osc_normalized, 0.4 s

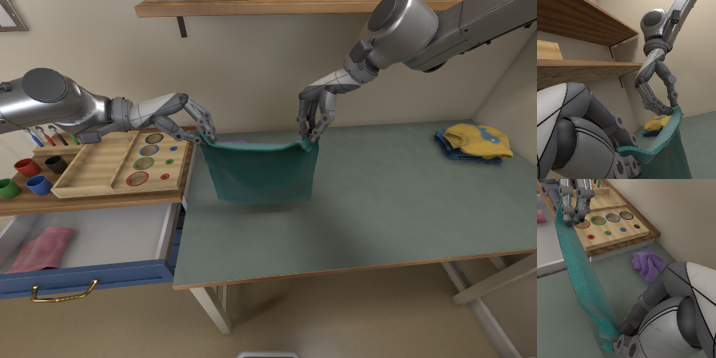R 541 -92 1100, -34 10 -94, 71 68 -19, 1, tips 18 47 132, 17 64 135, 6 63 135, -11 54 130. L 542 135 1099, 0 -67 -74, -47 66 -59, 0, tips 18 -45 134, 25 -58 136, 6 -56 135, -11 -51 132. Base. Head 0 46. Camera 136 1 1392, 69 0 -72, 0 -100 0

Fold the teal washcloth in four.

[-0.043, -0.035, -0.017, 0.000, 0.015, -0.001, 1.00, 0.000, 0.000, 0.000, 0.000, 0.000, 0.000, 0.000, 0.000, 0.000, 0.000, 0.000, 0.000, -0.042, -0.035, -0.015, 0.147, 0.111, 0.038, 1.00, 0.000, 0.000, 0.000, 0.000, 0.000, 0.000, 0.000, 0.000, 0.000, 0.000, 0.000, 0.000, 0.000, 0.000, 0.000, 0.000, 0.000]
